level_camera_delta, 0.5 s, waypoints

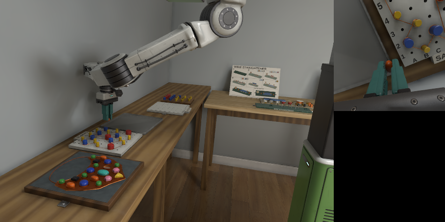R -264 367 1158, 0 100 0, -51 0 -86, 14. Base. Camera 431, 1 27 96, 100 -5 0

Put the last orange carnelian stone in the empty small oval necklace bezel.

R542486307500486499486
